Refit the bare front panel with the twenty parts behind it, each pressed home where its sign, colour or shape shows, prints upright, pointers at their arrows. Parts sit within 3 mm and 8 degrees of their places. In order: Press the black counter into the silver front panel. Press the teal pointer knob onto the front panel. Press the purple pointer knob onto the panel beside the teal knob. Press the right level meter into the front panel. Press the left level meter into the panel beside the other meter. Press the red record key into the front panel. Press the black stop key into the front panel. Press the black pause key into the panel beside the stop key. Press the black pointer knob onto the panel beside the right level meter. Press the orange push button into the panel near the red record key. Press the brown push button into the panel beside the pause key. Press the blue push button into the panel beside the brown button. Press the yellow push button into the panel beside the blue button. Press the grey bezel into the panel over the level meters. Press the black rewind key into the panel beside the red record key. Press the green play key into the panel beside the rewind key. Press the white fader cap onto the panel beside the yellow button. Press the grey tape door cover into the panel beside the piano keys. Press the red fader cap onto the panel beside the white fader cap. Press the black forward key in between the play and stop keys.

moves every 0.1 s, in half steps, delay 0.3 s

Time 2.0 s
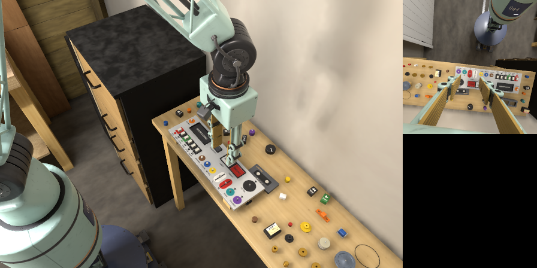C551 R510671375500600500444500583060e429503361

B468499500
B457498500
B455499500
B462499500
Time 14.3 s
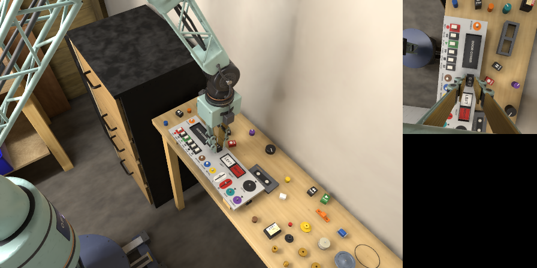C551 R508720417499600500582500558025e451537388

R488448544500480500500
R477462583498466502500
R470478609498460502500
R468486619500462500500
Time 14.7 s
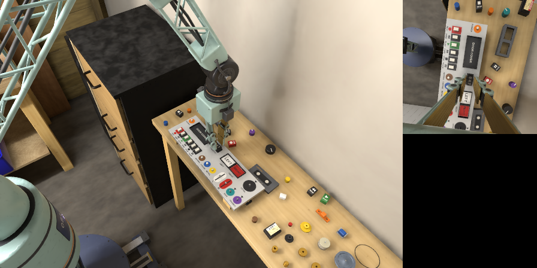C551 R507715418501600501580499560025e447533387

R466494619502464500500
R465500623502462500500
R466504621502462502500
R466510619502464502500
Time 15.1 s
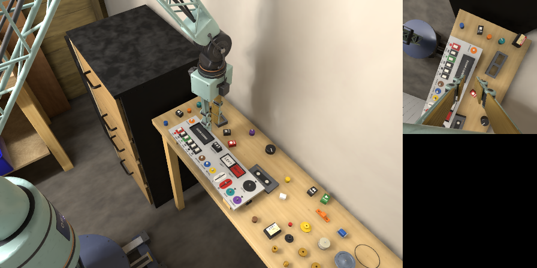C551 R502709438500600499562501579033e440532398

R470512609504466500500
R473516595504468500500
R479520573504472500500
R486524552504478502500
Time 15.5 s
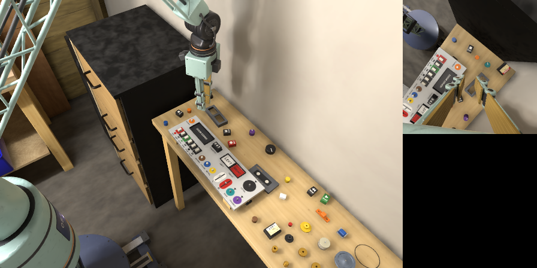C551 R495709464500600498538502592033e435537413

R493520526504486502500
R498512510504492500500
R498504502
R500502500
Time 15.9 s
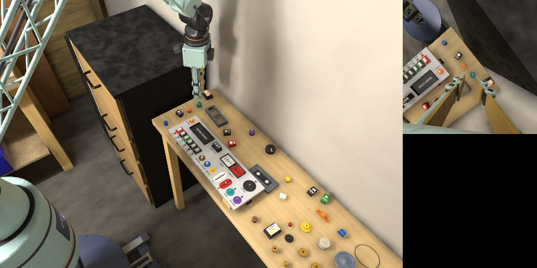C551 R490713480500600498518502598033e433543423

hold
hold
R502522500
R502544500
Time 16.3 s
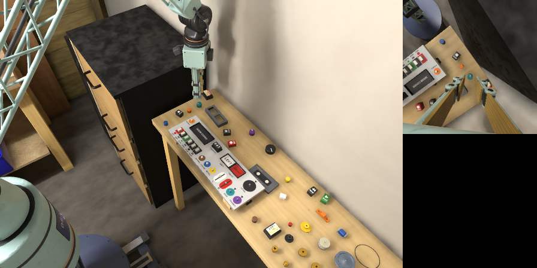C551 R490714481500600499515501599033e433544424

R502556500
R500550500
R500540500
R500532500
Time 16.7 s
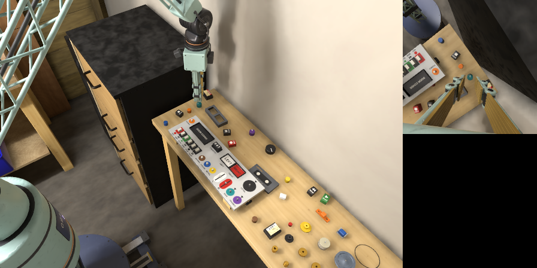C551 R490719481500600499515501599033e435546425

R500520500
R500514500
R500508500
hold
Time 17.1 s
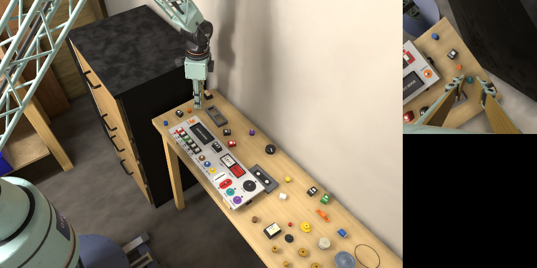C551 R490728481500600499515501599033e438552429

R498500500502500500479
hold
hold
hold
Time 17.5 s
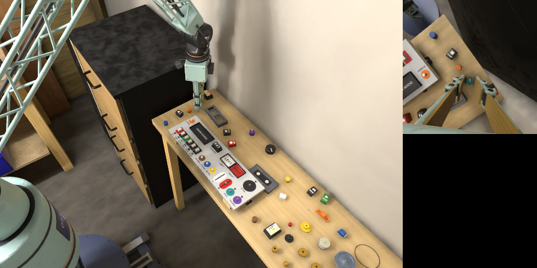C551 R490730481500600499515501599033e439553429

hold
hold
hold
hold
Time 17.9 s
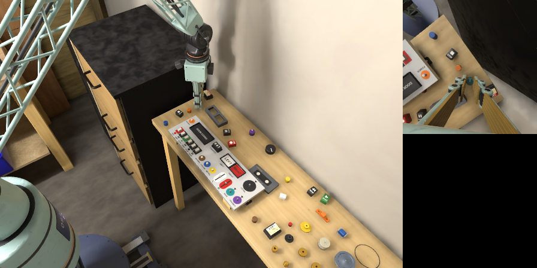C551 R490730481500600500515500599021e439553429

R500474500
R502448494500506500500
R509430466498532500500
R516436437498558502500
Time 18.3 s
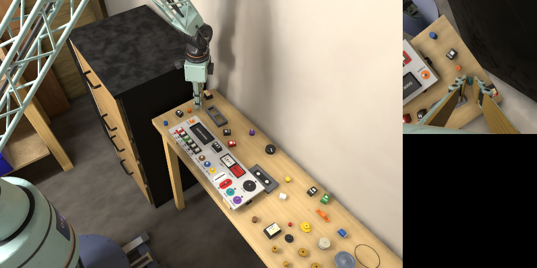C551 R490730481500600500515500599021e439553429

R523448407500570502500
R528462391500572502500
R532474383498568502500
R532480381496566502500
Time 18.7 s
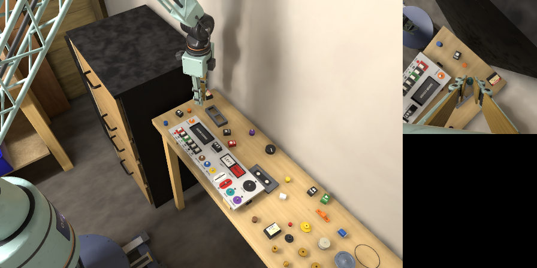C551 R492716472500600500543500590021e436544421

R530486381496564500500
R530490379496562500500
R530492379496560500500
R530494379496560502500
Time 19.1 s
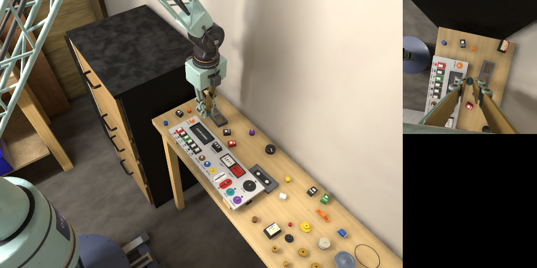C551 R499710448500600502581499558021e439535404

R530496379496562502500
R532500379496562500500
R532500379496562500500
R530502379494564500500
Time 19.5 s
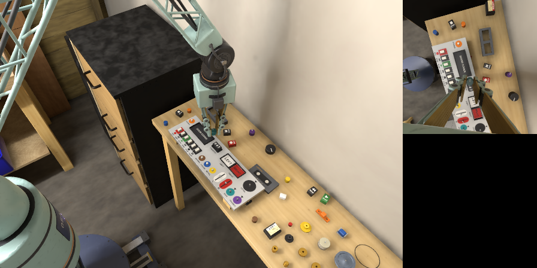C551 R505709422500600502599500516021e442530389

R531506377494566500500
R530510381496566500500
R528512391496564500500
R525516407496560500500
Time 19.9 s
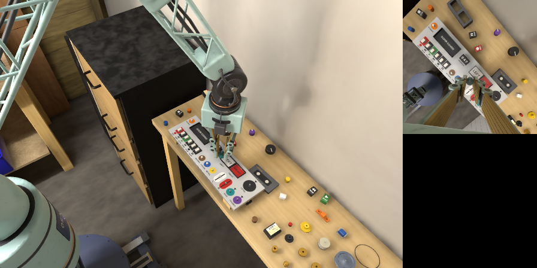C551 R511709396499600502595501469021e447528374

R518518435494552500500
R512516458494540500500
R507512482496524498500
R504508494498512498500
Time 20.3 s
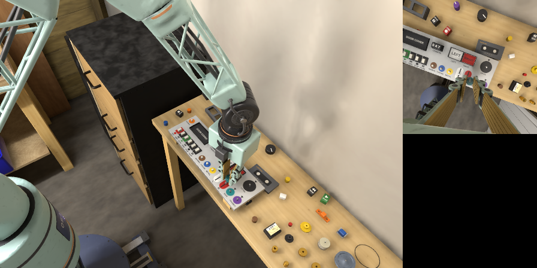C551 R517711375499600502571502430021e452529360

hold
R500502500
hold
hold
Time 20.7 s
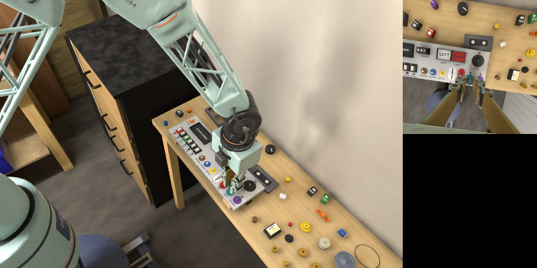C551 R518714371500600500559500419021e454530358

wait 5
R498508500498508500500
R498516500498514500500
R498518500498512500500
R500514500500504500500
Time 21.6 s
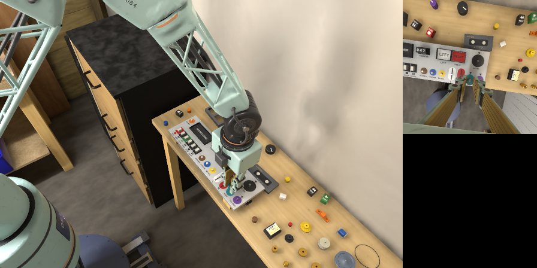C551 R518714371500600500559500419021e454531358

R500512500
R500512500
R498512500
R498514500
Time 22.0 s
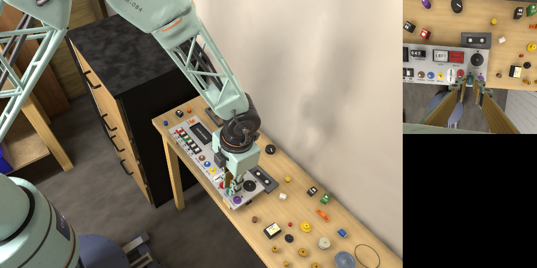C551 R518717371500600499553499415021e456533359

R500512500
R500508500
hold
hold
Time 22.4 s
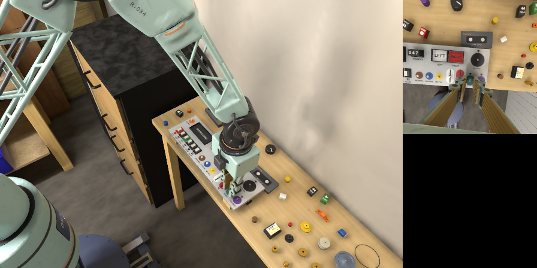C551 R518720371500600500553500415021e458534359

hold
R500506500
R500512500
R500516500
R500522500
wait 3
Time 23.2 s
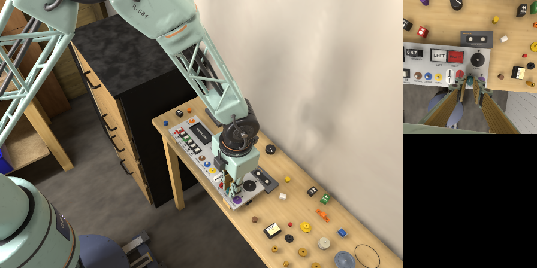C551 R518721371500600500553500415021e459535359

R500510500
R500502500500500500510
R500500500500500500508
hold
hold
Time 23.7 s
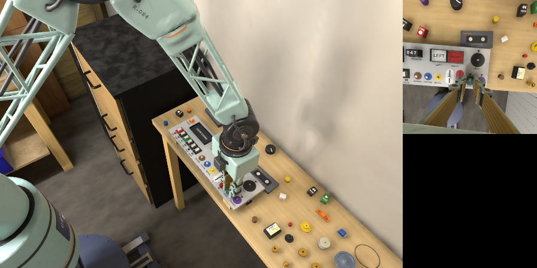C551 R518721371500600500553500415021e459535359

R500496500
R500476500
R500454502500496500500
R505450516498470498500
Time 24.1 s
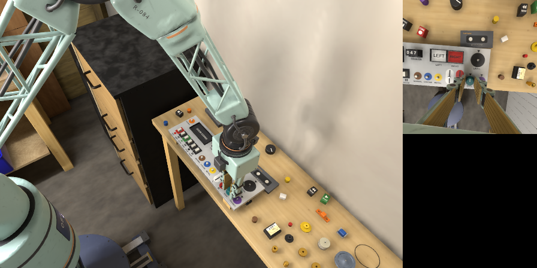C551 R518721371500600500553500415029e459535359

R513462536498442496504
R520476559496426494500
R527480575496422494500
R531486587496420494500
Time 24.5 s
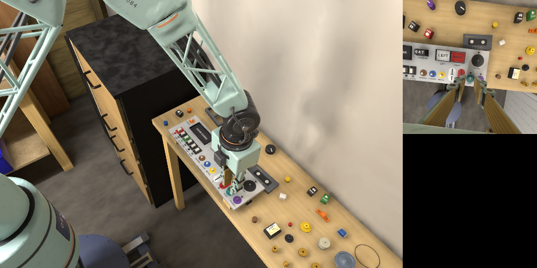C551 R518713372501600499560499420029e454530359

R531492591494418494500
R533496593494420492500
R534498597494420492500
R533500595492420492500
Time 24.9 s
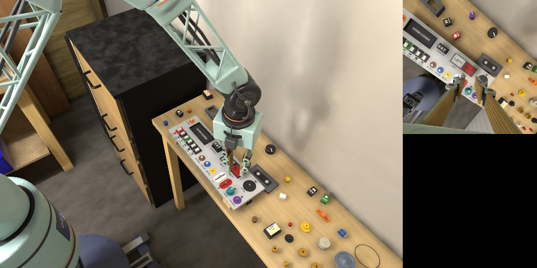C551 R523709387506600498594494465033e451530368

R532500597492420492500
R532504597490420494500
R535506595490420494500
R533510591488420492500
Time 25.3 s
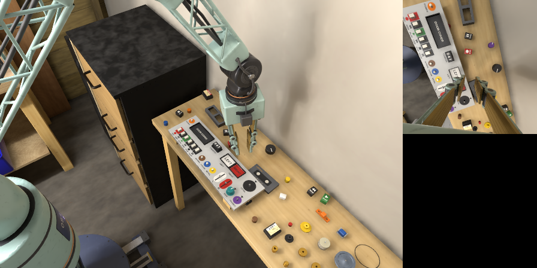C551 R530708407511599497596490525033e451533380

R529512585488422492500
R523516573488430494500
R520516557488438494500
R515516539492450494500
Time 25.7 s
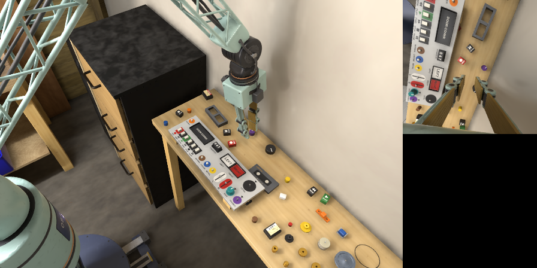C551 R537709427517598496565492576033e452540393

R507514522494462496500
R504512508498478496500
R502508502500490498500
R500502498500496498500
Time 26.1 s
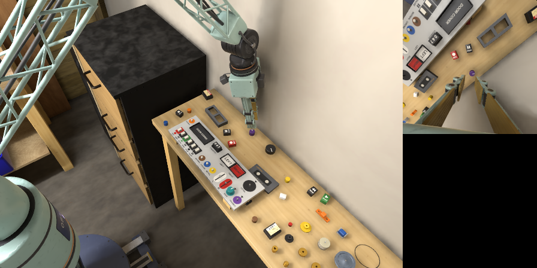C551 R542712440522597495523499597033e453545401

hold
hold
hold
R502522500
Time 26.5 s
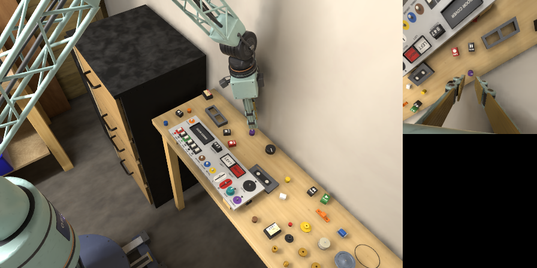C551 R542714441524597496512501599033e453546402

R502542500
R502556500
R500550500
R500542500
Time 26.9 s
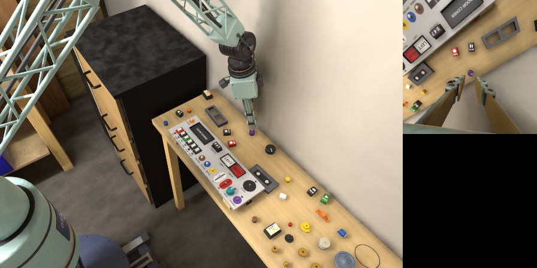C551 R542715441524597496512501599033e454547402

R500532500
R500522500
R500514500
hold
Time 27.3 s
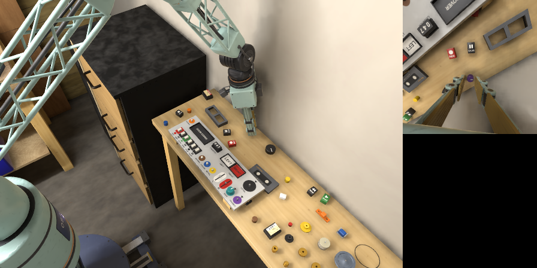C551 R543726441524597496512501599033e458553405

hold
hold
R500500500500500500479
hold
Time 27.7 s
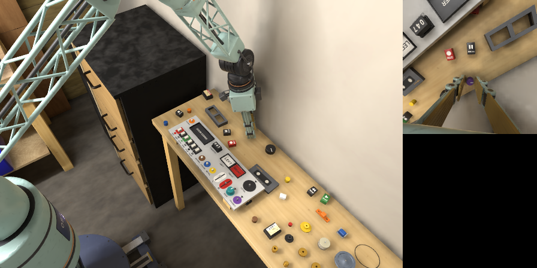C551 R542729441524597496512501599033e460555406

hold
hold
hold
hold
hold
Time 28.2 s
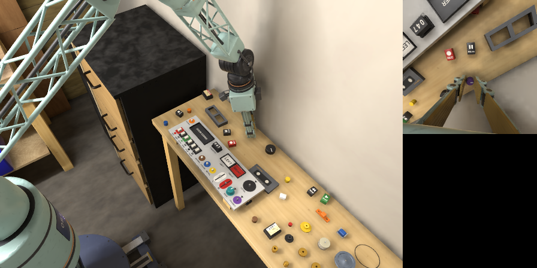C551 R542729441524597496512501599022e460555406

hold
R500474500
R498446494500504500500
R491426468502516502500
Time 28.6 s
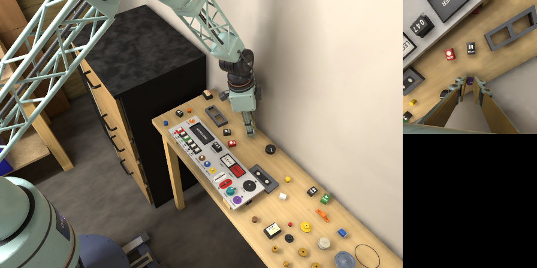C551 R542729441524597496512501599020e460555406

R484430435502530504500
R475442405500536506500
R470458385500538504500
R469476375498538504500
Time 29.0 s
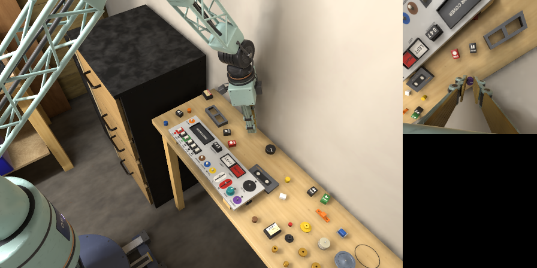C551 R541718437524597496520500598020e456548402

R467482373496538504500
R465488375496538504500
R465494373496538504500
R467500371496538504500
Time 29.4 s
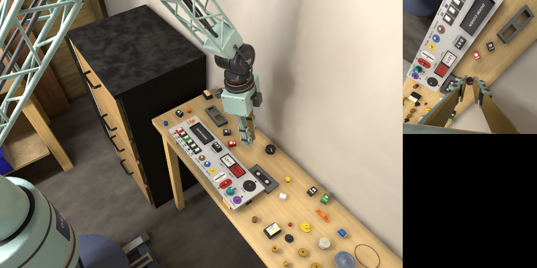C551 R535710413521597492545498589020e451537389

R469504375494538502500
R470508385494536502500
R474514401494532500500
R479518421494528500500
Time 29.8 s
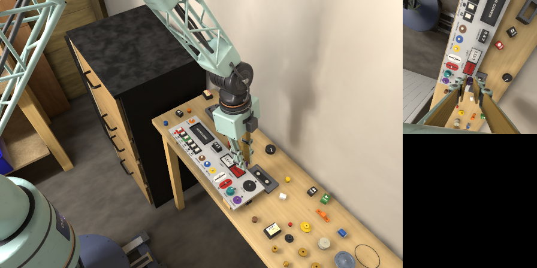C551 R528708386517598487568499573020e449530376

R484520443494524500500
R491516468494518500500
R496514488496510502500
hold
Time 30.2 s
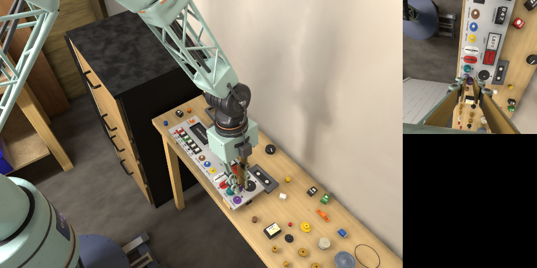C551 R523711367514597482582499557020e450529366

hold
hold
R500508498500500498500
R500518496
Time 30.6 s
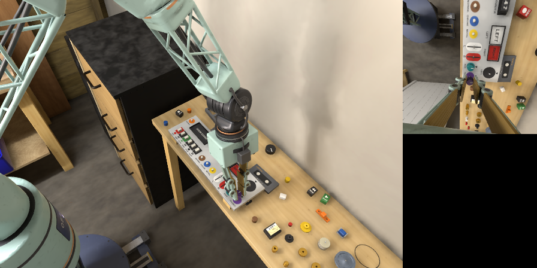C551 R522713365512597479586501551020e452531366

R500520498
R500516498
R498512500
R500512500
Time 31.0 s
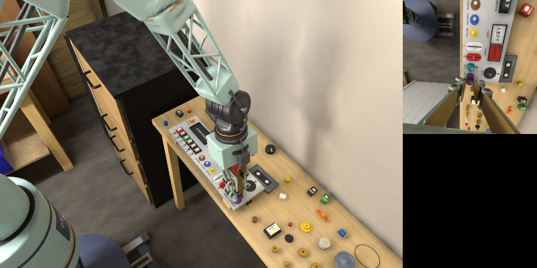C551 R522716364512597479586500551020e454532366

R500512500
R500514500
R500516500
R500512498500500500500
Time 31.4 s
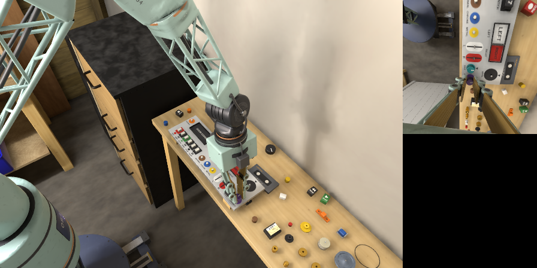C551 R522718364513597479586500551020e455533367

R500504500498500502500
hold
hold
R500508498
